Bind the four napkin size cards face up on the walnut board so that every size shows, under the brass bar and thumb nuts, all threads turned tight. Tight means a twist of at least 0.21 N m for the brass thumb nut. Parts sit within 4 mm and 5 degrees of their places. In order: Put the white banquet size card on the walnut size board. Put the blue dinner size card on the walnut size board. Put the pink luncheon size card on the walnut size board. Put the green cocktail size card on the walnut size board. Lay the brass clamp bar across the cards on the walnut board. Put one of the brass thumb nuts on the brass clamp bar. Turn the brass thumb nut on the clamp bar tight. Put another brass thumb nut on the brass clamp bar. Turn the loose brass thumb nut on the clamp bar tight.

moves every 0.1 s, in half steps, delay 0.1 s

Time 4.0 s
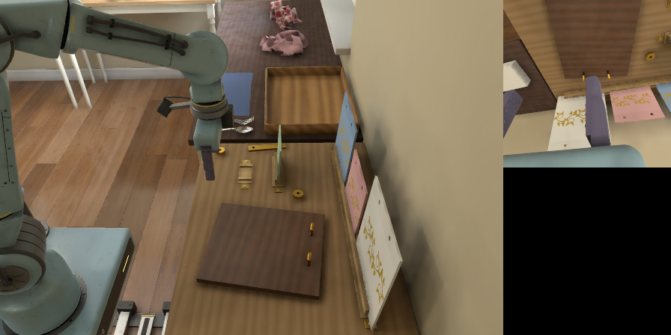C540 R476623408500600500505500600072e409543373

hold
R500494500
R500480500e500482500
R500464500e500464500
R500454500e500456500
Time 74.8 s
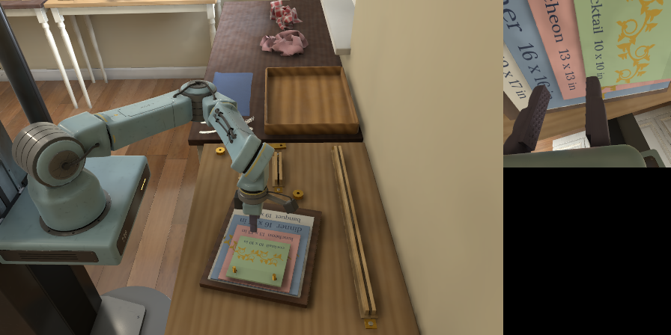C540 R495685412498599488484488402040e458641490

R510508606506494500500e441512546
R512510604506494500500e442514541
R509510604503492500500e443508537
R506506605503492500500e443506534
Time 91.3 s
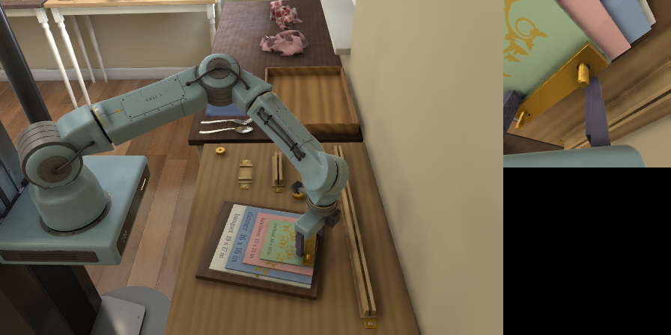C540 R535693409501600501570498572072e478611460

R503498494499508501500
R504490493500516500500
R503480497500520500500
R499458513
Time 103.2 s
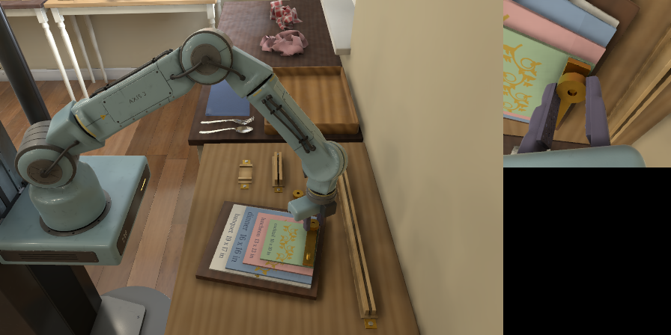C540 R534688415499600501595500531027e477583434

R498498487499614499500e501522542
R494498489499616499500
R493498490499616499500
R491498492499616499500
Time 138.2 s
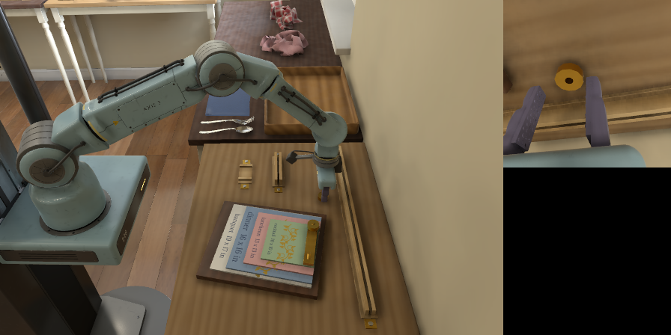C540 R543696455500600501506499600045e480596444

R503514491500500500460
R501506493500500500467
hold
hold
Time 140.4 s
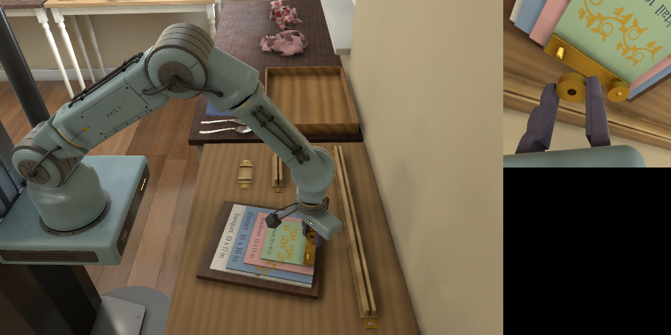C540 R525680399500600501439499579029e469570403

R492516482500494500500
R497510497
hold
R500500500
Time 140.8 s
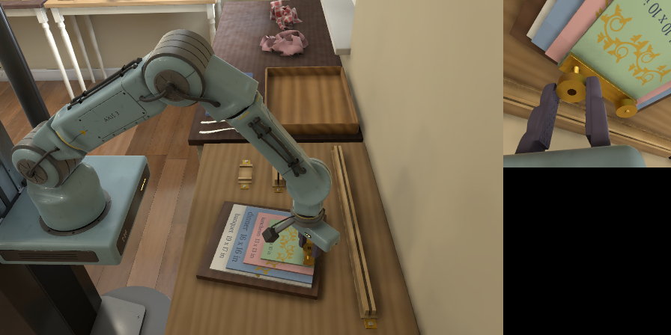C540 R524682395500600501435499576029e469571398

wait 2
R501502501
R502504504
R502506504499498499500
R501508501
R500512500500500500500
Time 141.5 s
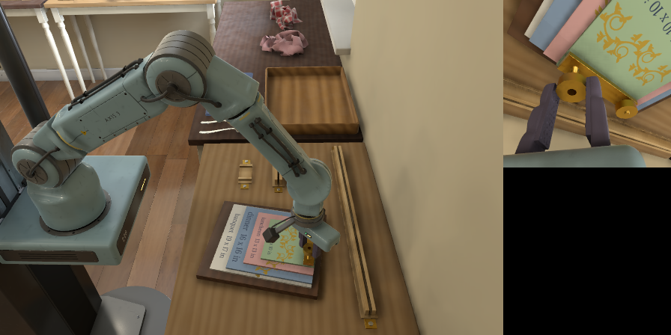C540 R524684395500600500434500575029e470572399

R500514500
R500516500
R500514500
R500508500
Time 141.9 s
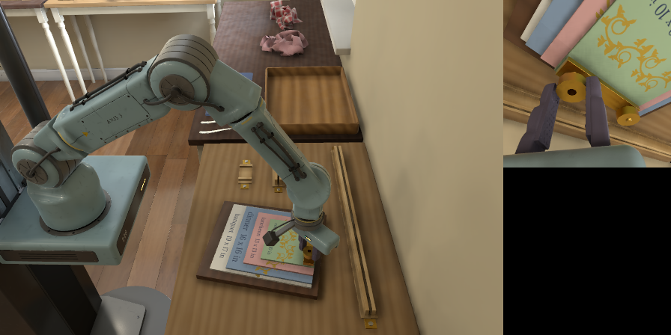C540 R524686395500600500435500576029e471574398

hold
hold
R503502503500534500500
R507502507500570500500
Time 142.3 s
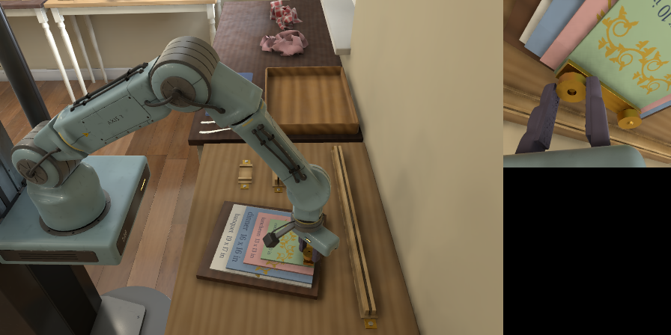C540 R524687395500600500437500578028e471574398

R511502505500592500500
R513502504500604500500
R513502501499612499500e514512552
R513502498500614497500e513514551
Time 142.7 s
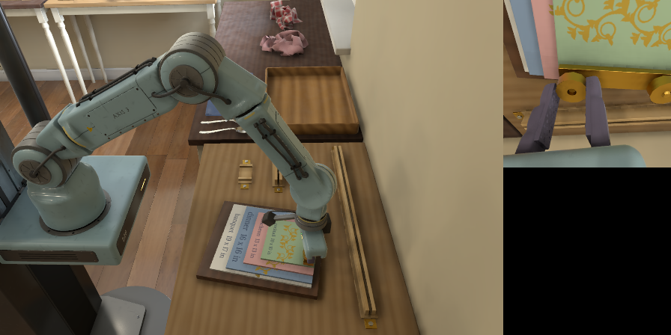C540 R526687396500600500505500600028e473575406

R513500495501614499500
R511500494500614500500
R508500491500612500500
R507500490501614499500
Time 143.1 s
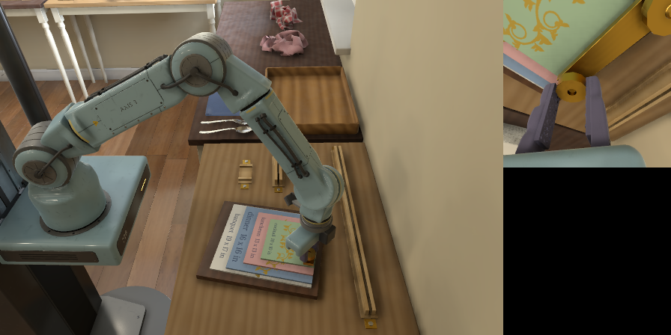C540 R529687394500600500585500552028e476580418

R502500489501614499500
R501500487500612500500
R498498487500612500500
R495498487499612499500
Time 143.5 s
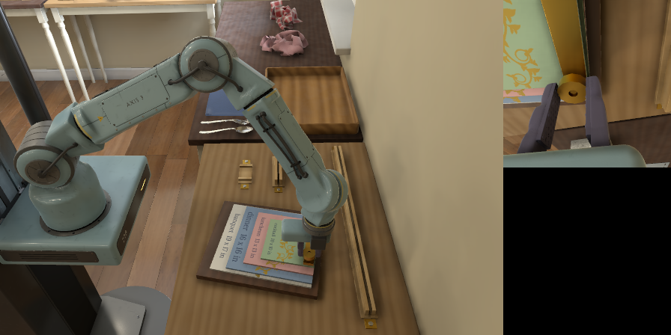C540 R530688392500600501598500479027e478583425

R493498487499612499500
R490498490499612499500
R487498493499614499500
R486498498500614497500
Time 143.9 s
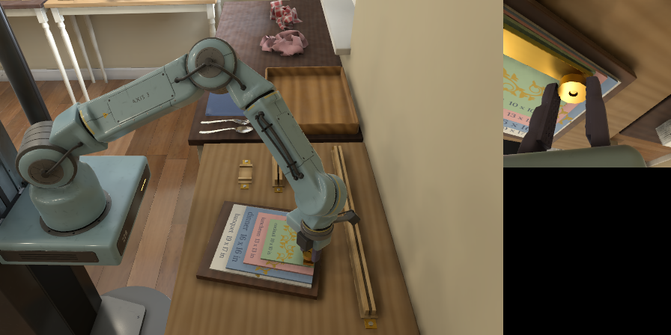C540 R528688389500600501548501412027e479588433

R486498500500614497500
R486498503499612499500
R485496508500612500500
R486496509499608499500
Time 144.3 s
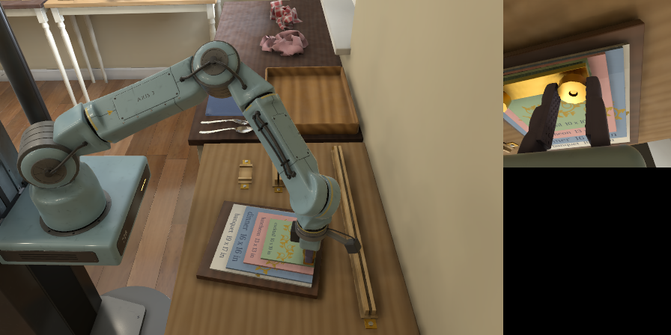C540 R525688389500600501464501407027e480595442

R489496509499586499500
R492496506500560500512
R494496503500534500500
R497498503500514500500
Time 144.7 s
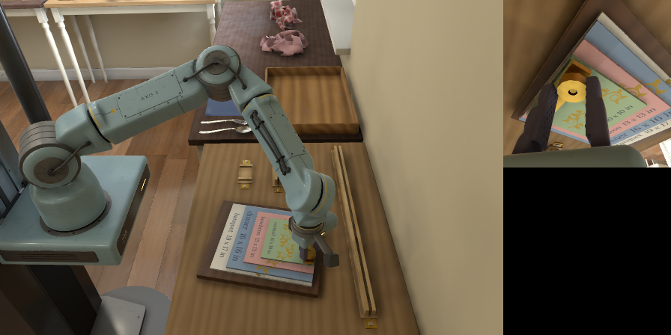C540 R523688390500600500418500442036e480601449

R500500500500504500500
hold
hold
R497500494500474500500
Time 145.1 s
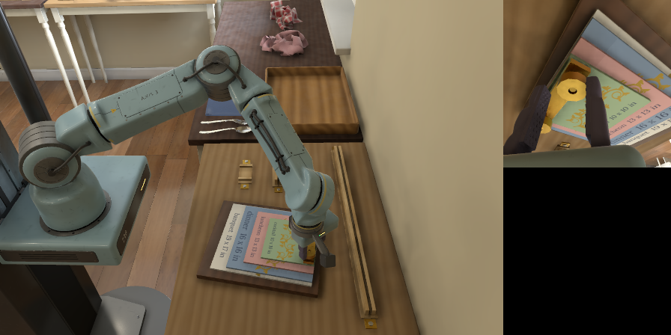C540 R523687390500600500416500445039e480601450

R497500489500446500500e501482482
R505500486500420500500
R514502488499400501500
R517500491499390501500
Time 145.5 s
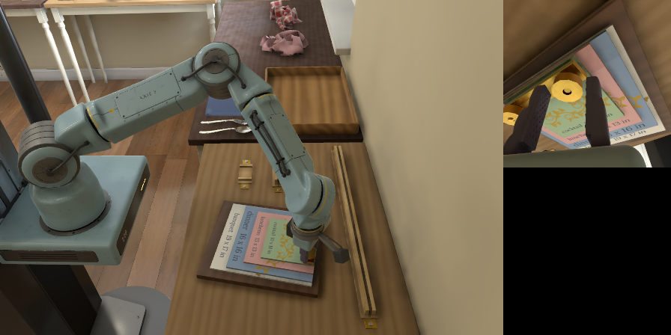C540 R524688388501600500450501413039e480598446

R517498497500388503500
R517498499501388501500
R516500504500388500500
R517500508500388500500
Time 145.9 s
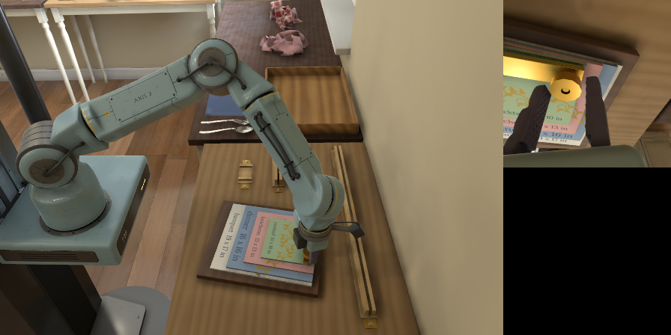C540 R528687388500600500533500406039e480591436

R516500512500388503500
R512500514499388501500
R506502517500388500500
R503500517501388501500
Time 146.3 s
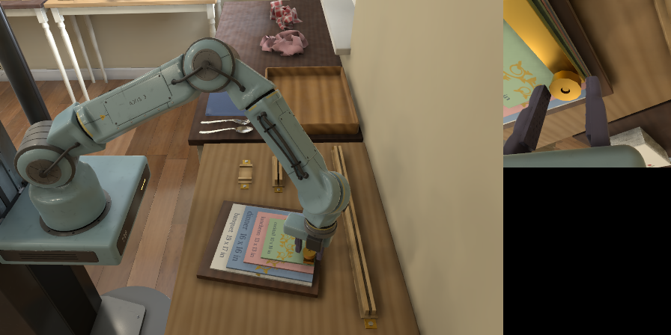C540 R531687391501600500593499464039e479586428

R501500517500390503500
R495500517499390501500
R492502517500388500500
R489500514500388500500
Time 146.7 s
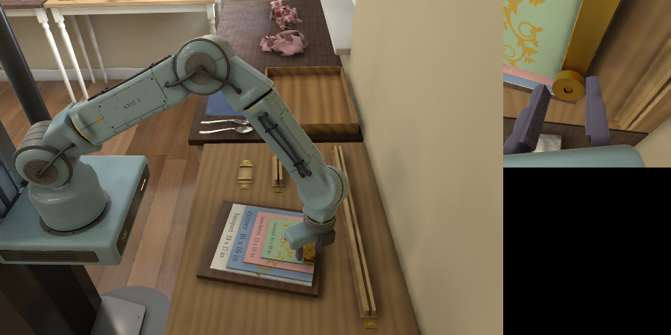C540 R530687395500600500588500547039e477581420

R486500512499388501500
R483500509499390501500
R482502505501388501500
R482500499501388501500
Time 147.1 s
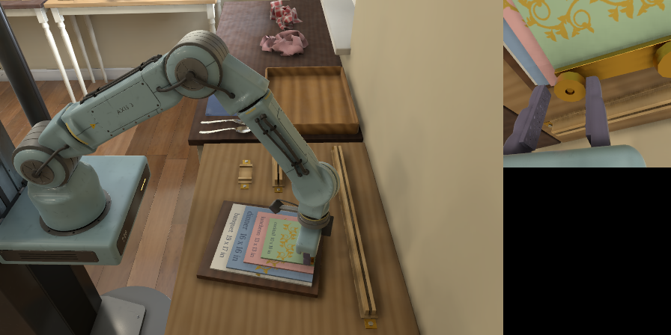C540 R527687397500600500522500598039e474577412

R483500498500388500500
R483502495500390500500
R484500491499388501500
R485500486499388501500
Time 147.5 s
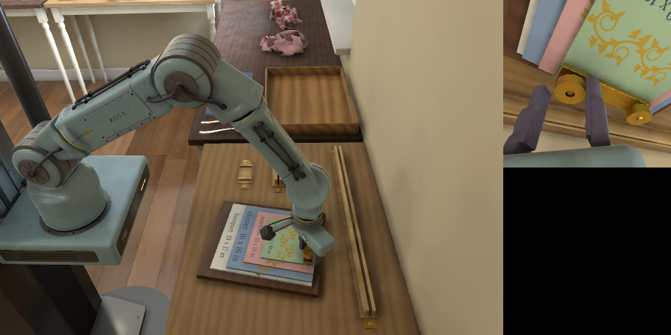C540 R524687396500600500440500580039e471574401

R490500485501388501500
R494502483501388501500
R495502482500388500500e490508455
R499502483500390500500e490510458
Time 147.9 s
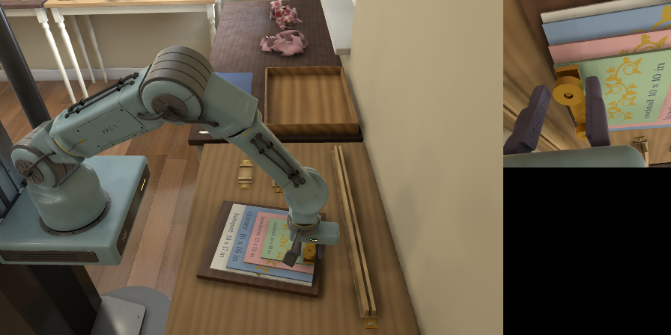C540 R522687392500600500400500496039e468575388

R505500483501388501500e492516454
R509500484501390501500
R511500486500394500500
R512502490500400500500
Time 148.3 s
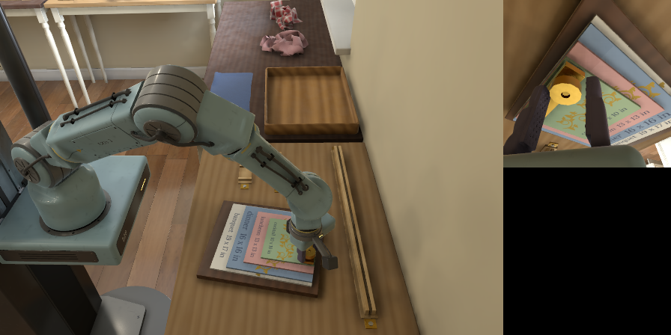C540 R523687389500600500429500429039e467578380

R513500493500412500500
R511500500501436501500
R509500505501456501461
R504502507500476500500
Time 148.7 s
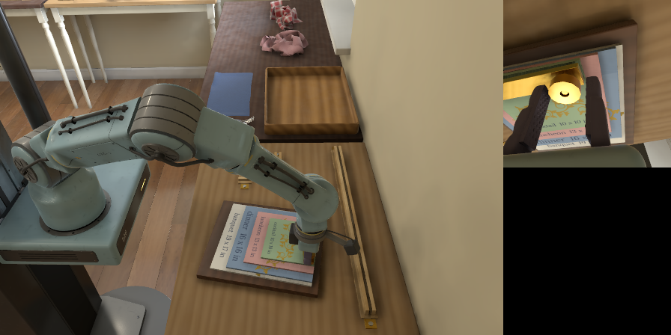C540 R526687388500600501480501402039e466582374

R500500503500490500500
R499500499
hold
hold
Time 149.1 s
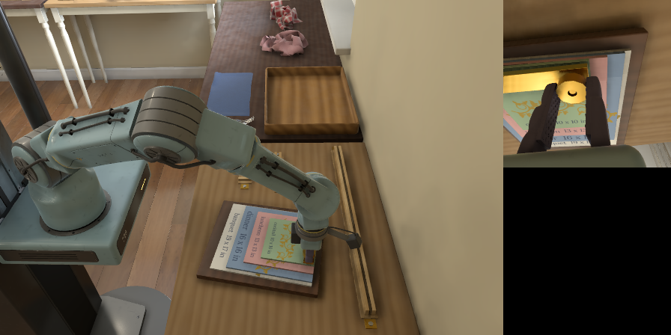C540 R526687390500600501489501401027e467583374

R493502496499534501500
R490502496499570501500
R487502499500592500500
R487502502499602499500
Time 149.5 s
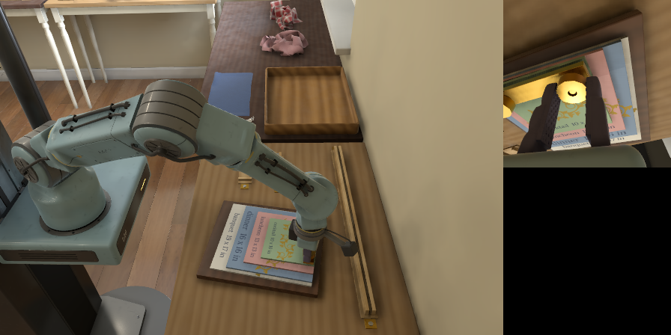C540 R525687390500600501457501410027e467581376

R489502503499608501500
R492502506499612501500
R493502507499616499500
R496502507499618499500
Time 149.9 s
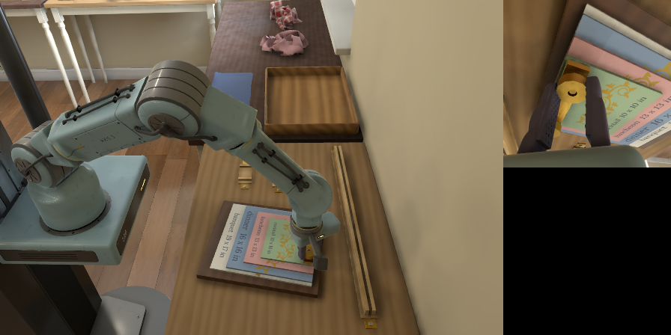C540 R523687392500600501405501469027e468577383

R500500508499620501500
R503500508499620501500
R504500507499620499500
R509500505499620499500
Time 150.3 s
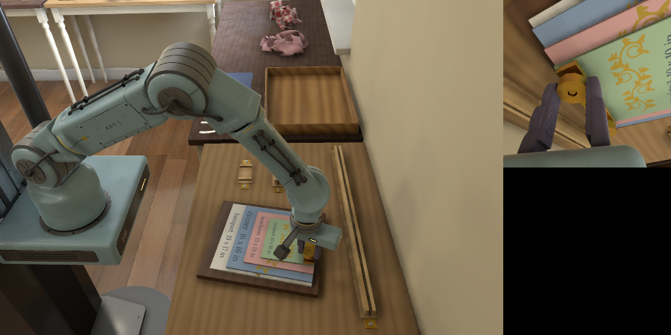C540 R524688395500600501416500554027e470575394

R510500504500620500500
R513500501500620500500
R513498498499618499500
R513498495499618499500
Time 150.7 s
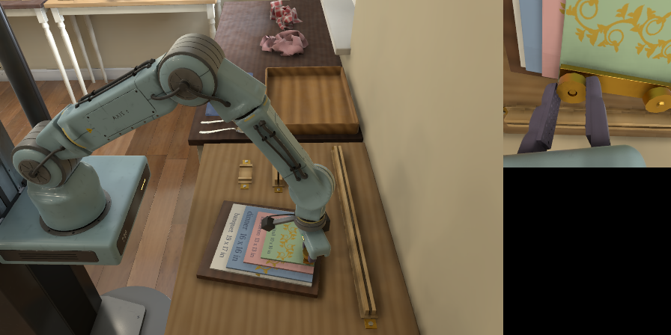C540 R526688396500600501489499599027e473575404

R513498493500618500500
R512498490499618499500
R512498487499620499500
R508498486499618499500
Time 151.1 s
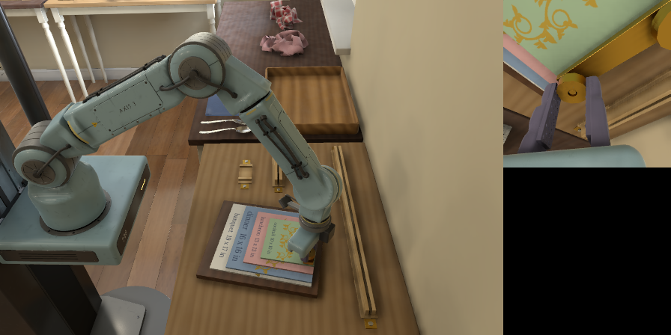C540 R529688395500600501570499571027e475578414

R507498484499616499500
R504496484499618499500
R501496484499618499500
R498496484499618499500
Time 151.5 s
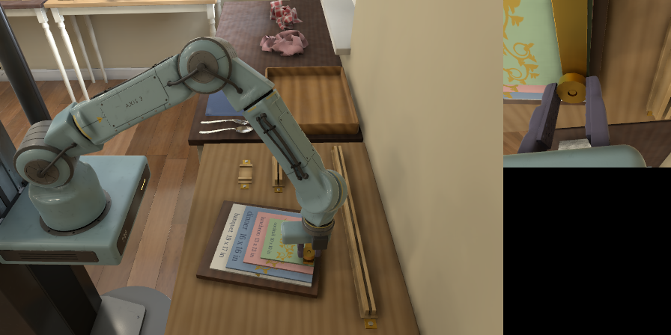C540 R529688392500600501599500490027e478582423

R495496485499616499500
R493496487499616499500
R491496489499618499500
R490494493499616499500e504530548
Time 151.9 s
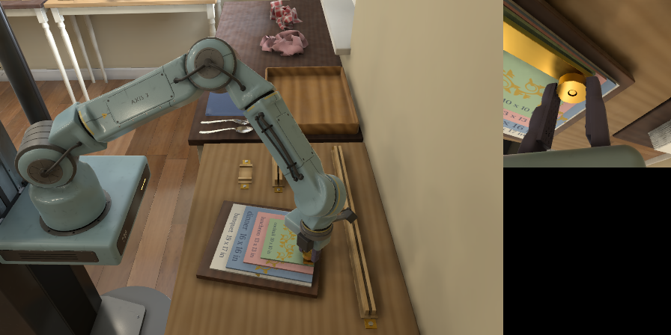C540 R528688390500600501555501417027e479587431

R489494495499616499500e503534552
R487494499499616499500e501532548
R487494502499614499500
R487494505499616499500
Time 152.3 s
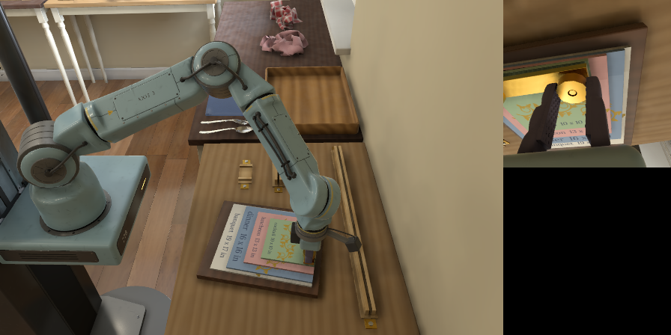C540 R525689389500600501470501405027e480595441

R490494507499598499500
R495494506499568499512
R496494504499542499500
R499494501499518499500
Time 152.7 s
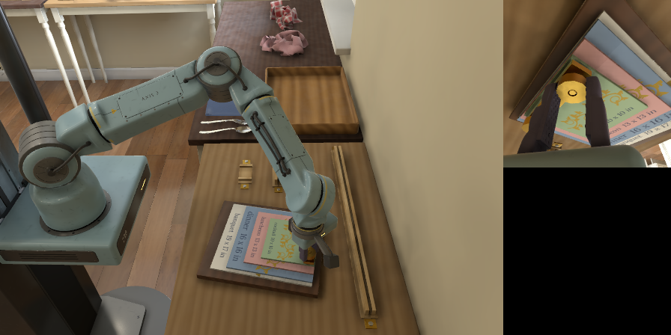C540 R524688390500600501419501442030e480601449

R499500501500506500500
hold
hold
hold
hold
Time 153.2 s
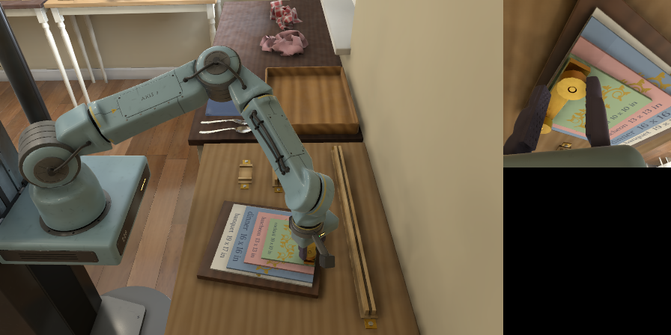C540 R523688390500600500416501446039e480602450

hold
R497500494500474500500
R497500489500446500500
R505500486499420501500
R514500488499400501500
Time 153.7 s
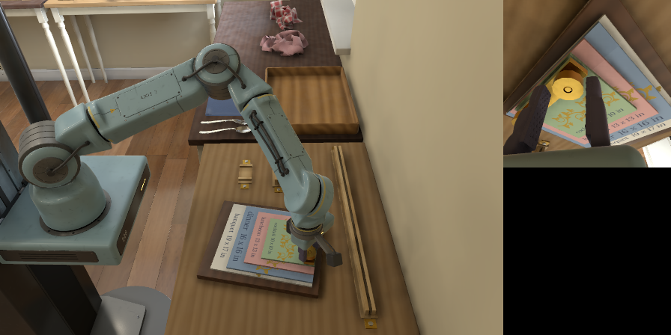C540 R523688389500600500434501425039e480599448

R518500492500390500500
R515498495501390501500
R517500499500388503500
R519500504499388501500
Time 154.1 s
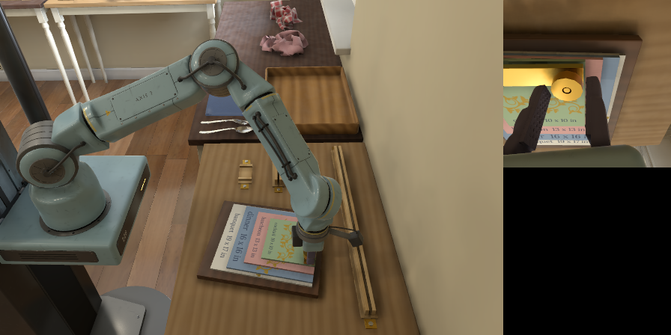C540 R527688388500600501510501401039e480592438

R517500508500388500500
R514500511501388501500
R512500514500388500500
R506500517499388501500
